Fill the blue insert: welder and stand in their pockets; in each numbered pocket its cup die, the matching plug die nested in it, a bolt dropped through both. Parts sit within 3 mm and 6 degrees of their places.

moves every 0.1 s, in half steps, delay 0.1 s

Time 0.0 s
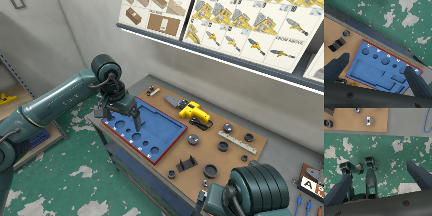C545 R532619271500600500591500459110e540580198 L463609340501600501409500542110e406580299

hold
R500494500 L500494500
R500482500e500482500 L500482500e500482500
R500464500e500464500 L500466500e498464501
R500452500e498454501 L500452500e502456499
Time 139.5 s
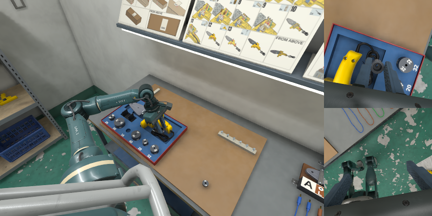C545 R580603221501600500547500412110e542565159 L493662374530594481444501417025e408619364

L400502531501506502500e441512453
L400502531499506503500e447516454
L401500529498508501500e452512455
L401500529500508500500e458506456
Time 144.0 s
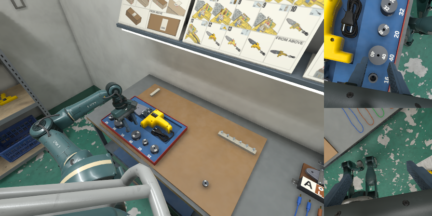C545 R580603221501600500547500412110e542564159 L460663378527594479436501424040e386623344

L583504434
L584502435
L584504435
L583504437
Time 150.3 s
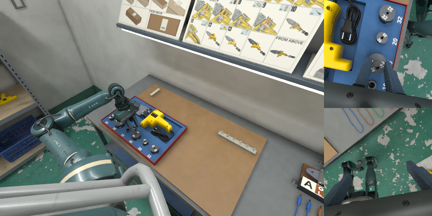C545 R580603221501600500547500412110e542564158 L459663378527594478436501424025e386623345

L439532549
L458542534
L480540516
L495528506
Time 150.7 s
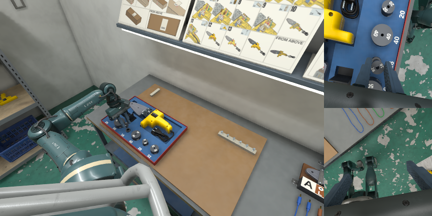C545 R580603221501600500547500412110e542564159 L447669387527594478436501424025e384624342

L498514501
hold
L502500499
hold
hold
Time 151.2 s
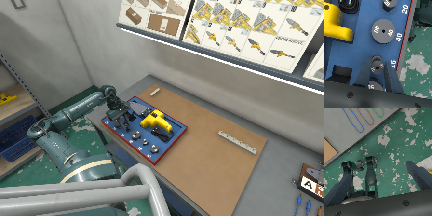C545 R580603221501600500547500412110e542564159 L447672388527594479436501423025e384624342

hold
L502500499
L505502497
L508502494
L507504496
L503508498
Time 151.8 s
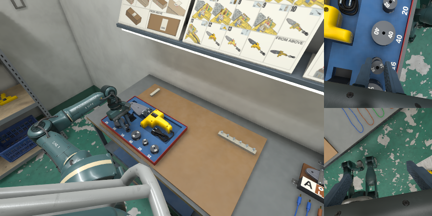C545 R580603221501600500547500412110e542564159 L448673387527594479436501424025e384624342

L502510499
L500510500
L500510500
L498510501
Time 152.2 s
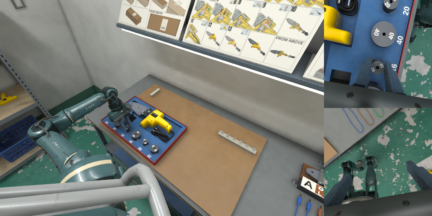C545 R580603221501600500547500412110e542564159 L449675387527594478436501424025e384624342

L498510501
L500510500
L500508500
hold
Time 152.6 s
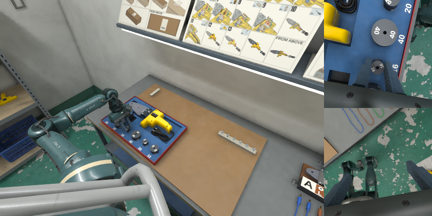C545 R580603221501600500547500412110e542564159 L449677387527594478436501423025e384624342

hold
L500500500500500500513
hold
hold
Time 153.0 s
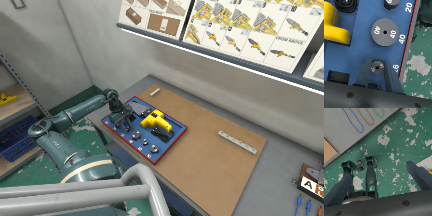C545 R580603221501600500547500412110e542564159 L449677387527594478436501424025e384624342

hold
hold
L500498500
L500496500
L500484500
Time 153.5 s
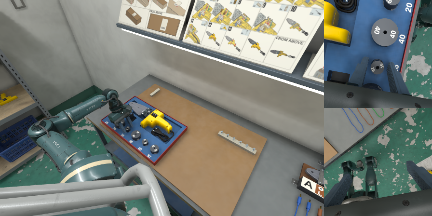C545 R580603221501600500547500412110e542564159 L449677387527594478436501424038e384624342

L502466499e500504500
L515448497500498500500e504500507
L533436499e512494518
L559450498501496502500e525492534
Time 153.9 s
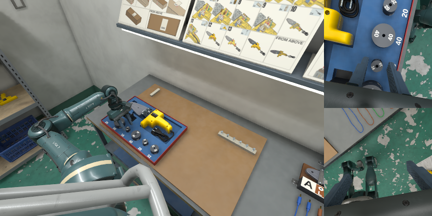C545 R580603221501600500547500412110e542564159 L449672387527594479436501423038e385624343

L584476496502492503500e538494545
L599494496501492502500e546492551
L601502496501492502500
L600504495501492502500
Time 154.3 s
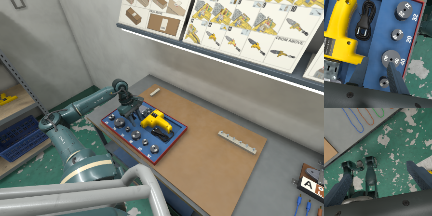C545 R580603221501600500547500412110e542564159 L464663386527594481439501421038e392622352

L600502495501492502500
L601502496501492502500
L601504496503492501500
L602504494503492501500
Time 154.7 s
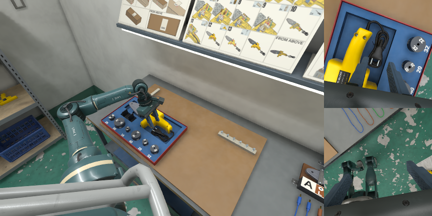C545 R580603221501600500547500412110e542564159 L486664385526595483444500417038e407619363

L600504495501492502500
L600504495502492503500
L600502495502492503500
L601502496503492501500e592488518
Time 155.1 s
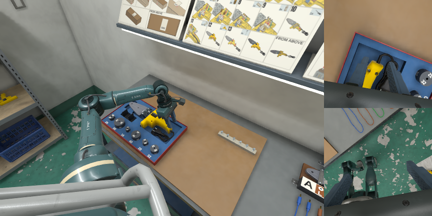C545 R580603221501600500547500412110e542564159 L511665384525596486450500414038e425618372

L601502496503492501500e593484512
L600502495501492502500
L600504495501492502500
L600504495503492501500
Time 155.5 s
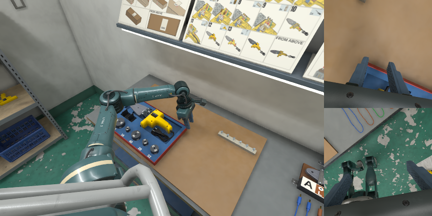C545 R580603221501600500547500412110e542564159 L534665383524596488455500411038e447615375

L599504496503492501500
L599504496501492502500
L600504495502492503500
L596508495502492503500
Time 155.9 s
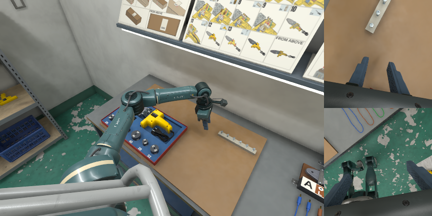C545 R580603221501600500547500412110e542564159 L556666382523597490461500408038e470615371

L589514495501492502500
L564522498
L532528500502498499500
L509524503
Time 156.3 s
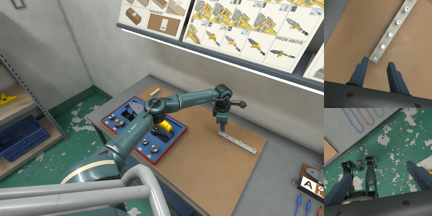C545 R580603221501600500547500412110e542564159 L574669380522597492465500406038e491616361

hold
hold
hold
hold
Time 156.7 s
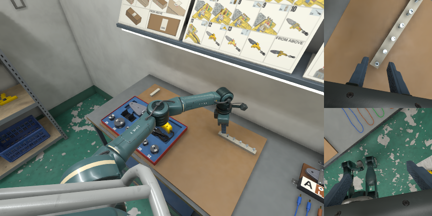C545 R580603221501600500547500412110e542564159 L576672381522597492466500406038e493618360

hold
L502514499500500500486
L502528499
L500532500
L498526501
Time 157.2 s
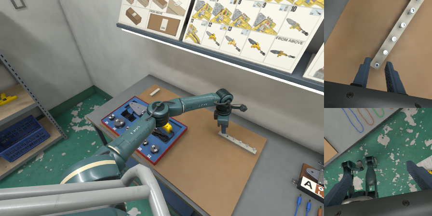C545 R580603221501600500547500412110e542564159 L576674381522597492466500406029e493619360

L500516500
hold
hold
hold
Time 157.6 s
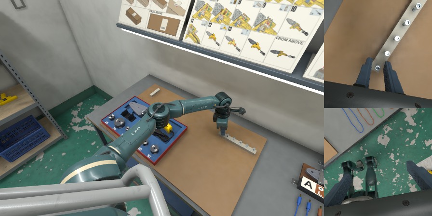C545 R580603221501600500547500412110e542564159 L576678381522597492466500406024e493621360

hold
L500500500500500500476
hold
hold
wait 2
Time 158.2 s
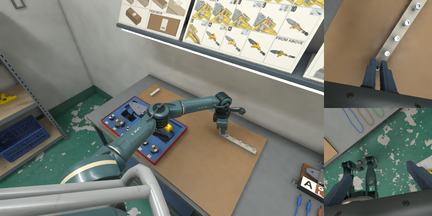C545 R580603221501600500547500412110e542564159 L576678381522597492466500406009e493621360

hold
L500488500
L500468500
L497446499
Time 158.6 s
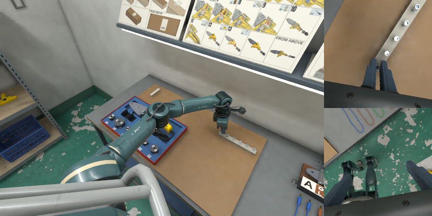C545 R580603221501600500547500412110e542564159 L576677381522597492466500406009e493621360

L493426497500502500500
L473426492500506500500
L443444483500512500500
L415468478500518500500
